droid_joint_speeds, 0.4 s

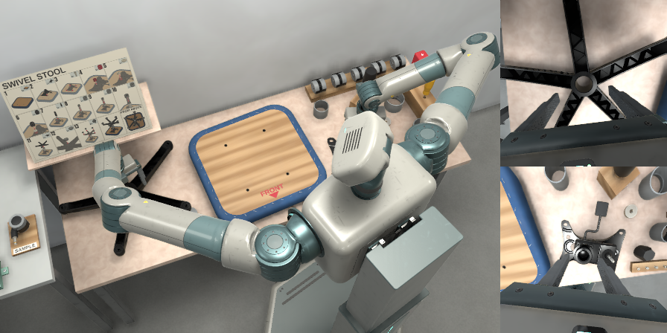R joints 76 71 -110 134 -117 70 -78, 376 -353 134, 0 1 -100, -56 -83 -1, 70. L joints 83 38 -118 58 103 -60 19, 714 417 90, 0 0 -100, 1 -100 0, 122. Torso joints 758. Base. Camera -286 512 1784, 42 -26 -87, -58 -82 -4

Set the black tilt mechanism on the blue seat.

[0.00, 0.00, 0.00, 0.01, 0.00, 0.00, 0.00, 0.45, 0.01, 0.01, 0.00, 0.02, -0.01, 0.00, 0.01, 0.05, 0.000, 0.000, 0.000, 0.000]
